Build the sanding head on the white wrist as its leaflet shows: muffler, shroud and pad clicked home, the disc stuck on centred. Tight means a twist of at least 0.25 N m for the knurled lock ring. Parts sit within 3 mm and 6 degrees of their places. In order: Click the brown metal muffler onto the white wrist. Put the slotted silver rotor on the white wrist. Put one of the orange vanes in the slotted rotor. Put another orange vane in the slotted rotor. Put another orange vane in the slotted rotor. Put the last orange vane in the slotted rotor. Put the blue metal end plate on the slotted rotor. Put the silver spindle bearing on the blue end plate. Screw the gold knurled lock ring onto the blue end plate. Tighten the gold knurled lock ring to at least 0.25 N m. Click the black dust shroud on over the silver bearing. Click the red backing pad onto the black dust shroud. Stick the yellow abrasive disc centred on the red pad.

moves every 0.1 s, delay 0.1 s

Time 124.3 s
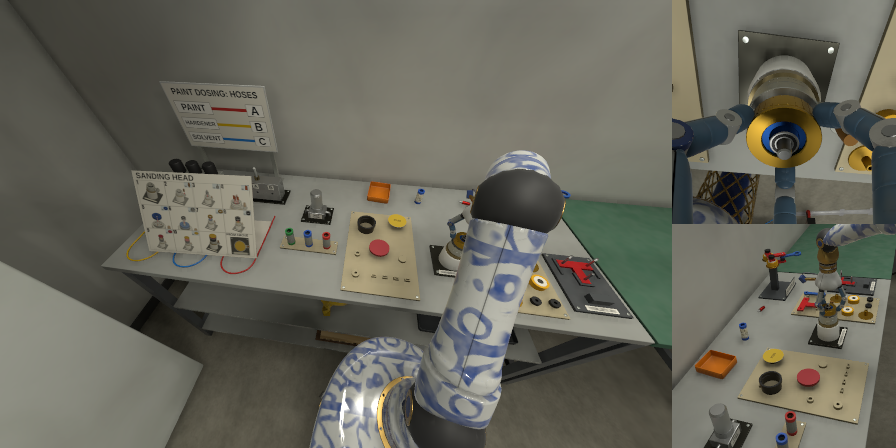C547 R600645368500600500582500442052t500466646i531515646m472519646e554554307 E509547

R500499501500521500500
R500499500500521499500i478494493m516484493
R500498500500520500500
R500498500500515500500i477497493m514481493
R500500500500499500500
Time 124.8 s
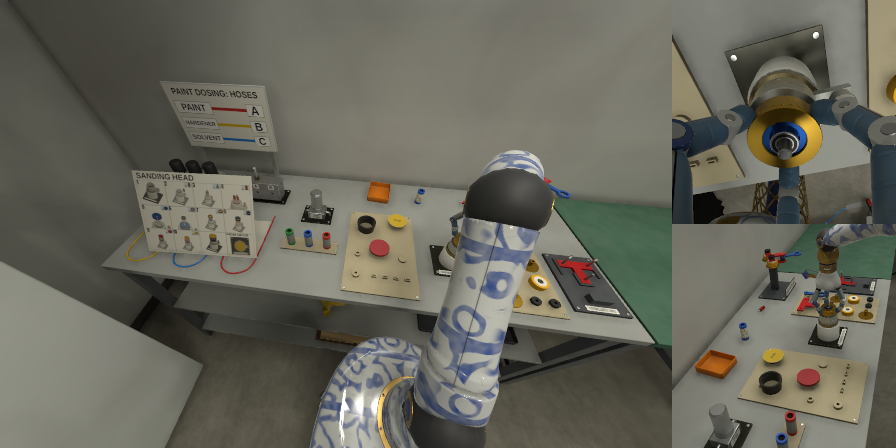C547 R599645368500600500558500419052t500466646i532513646m473521646e552554308 E509547

Ri476499493m513479492
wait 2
Ri477499493m515480492
Rt500513496i480495494m516484493
Rt500506499i491499498m507492498
Rt500499500i500499500m499500500
R499501499t500499500i501500500m499500500
Rt500498500i501501500m498500500
Rt500498500i501502500m498500500
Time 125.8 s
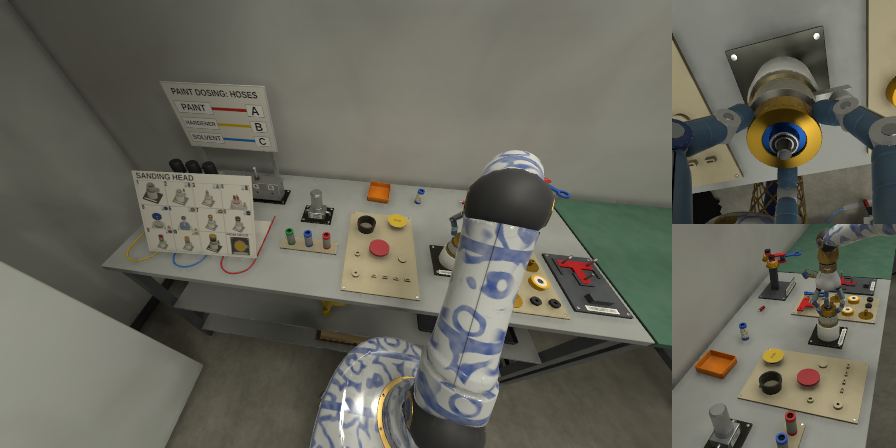C547 R599645368500600500563500422056t500465646i533514646m470521647e553554308 E509547

R500500500t500496500i502502500m497502500
Rt500497500i502502500m497502500
Rt500499500
R501492500t500499500i501502500m498500500
R500482500i500503500m498499500
R497471501t500498500m498499500
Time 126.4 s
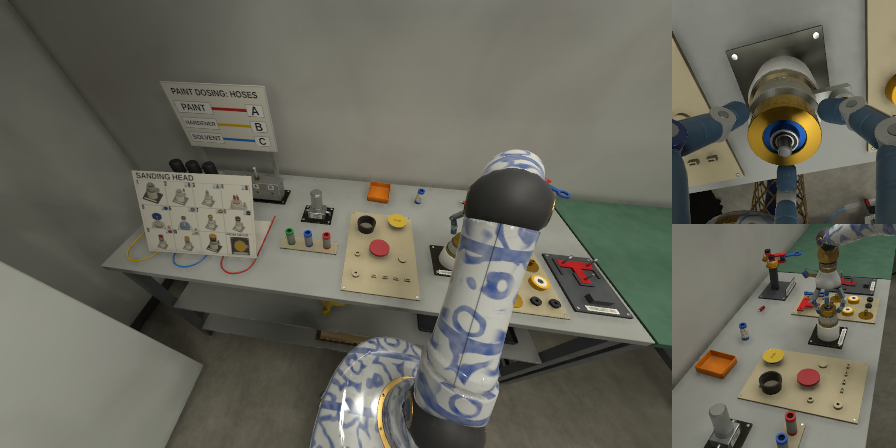C547 R599642368500600500562500422064t500461646i535518646m466522647e552554307 E509547

R493463504i501502500m498499500
R480466511500499500500t500493500i506504500m494502500
R465478519500497500500t500488500i510506500m490505500
R456492525500496500500
R454501527500496500500
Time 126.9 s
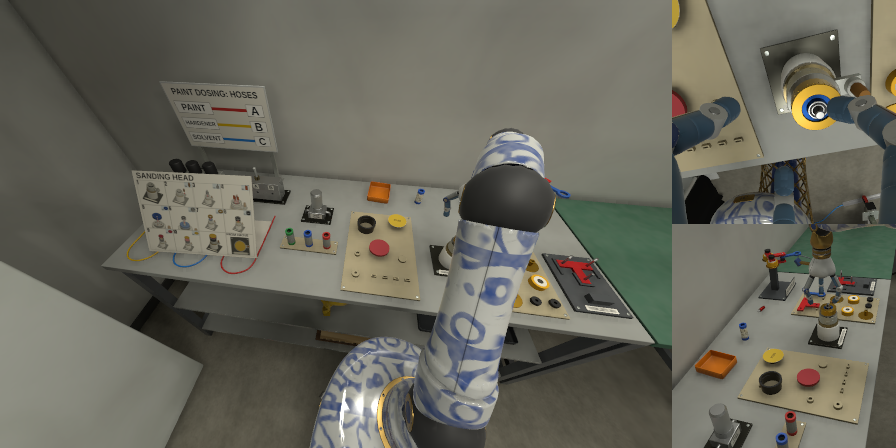C547 R586629375500600500565500424083t500450646i543524646m457525647e547551305 E509547

R454508526500497500500t500498501
R454512526500497501500
R455516525500496501500
R456518525500496500500
R456519525500496500500
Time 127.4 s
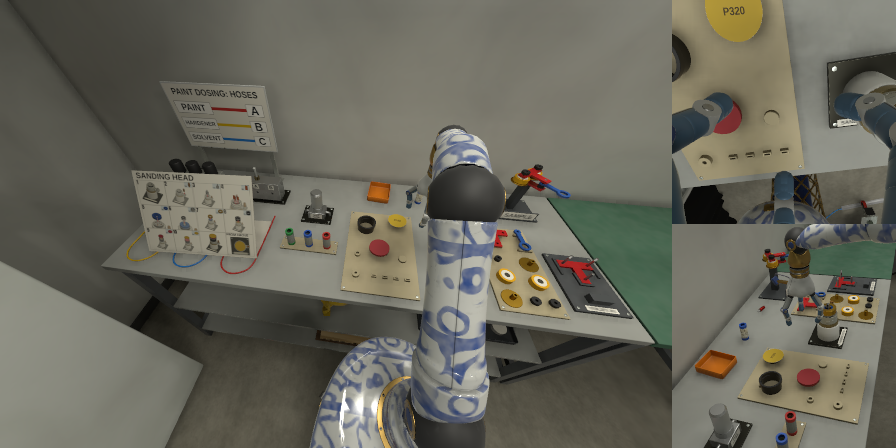C547 R564635387500600499569500428088t500448647i545525646m456526647e540555311 E509547

R456520525501496500500
R457520524501496500500
R456520524501496500500
R456522524500496501500
R458523524500496501500
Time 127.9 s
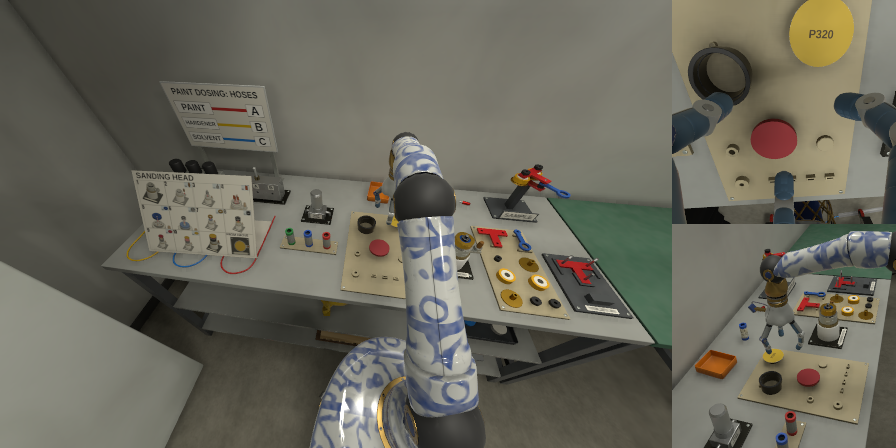C547 R541645400501600499574499433088t500448647i545525646m455526647e531565320 E509547

R464525521501496500500
R471527516501496500500
R482525509501496500500
R493521504501496500500
R499513501501497501500
